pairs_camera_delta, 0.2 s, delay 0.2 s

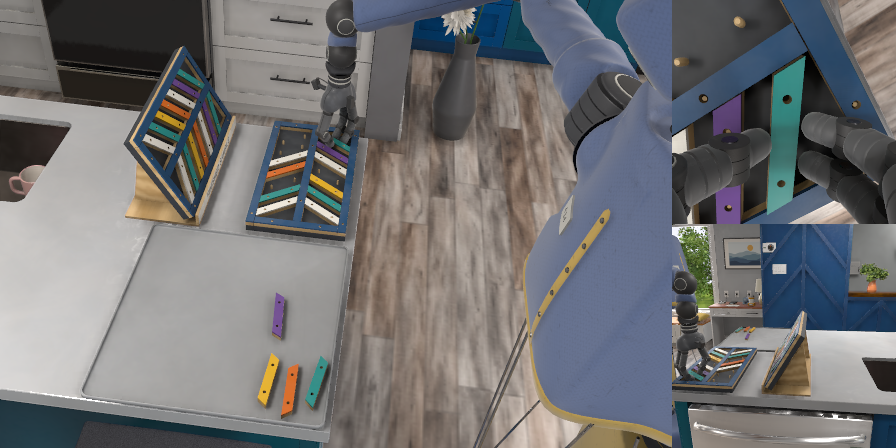R -3 -234 2012, -6 73 68, 65 -48 58, 20, tips 0 -20 175, 15 22 178, -15 22 178. Base. Camera 2149, 6 -74 -67

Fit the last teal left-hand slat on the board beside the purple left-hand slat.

position x=-8 y=-10 z=-23 rotation rx=-0.3 ry=+0.2 rz=-0.3 grip=+8 thumb thumb_x=+0 thumb_y=-6 thumb_z=+2 index index_x=+0 index_y=+1 index_z=+0 middle middle_x=+0 middle_y=+1 middle_z=+0 | base forward=+0 left=+0 turn_left=+0.1
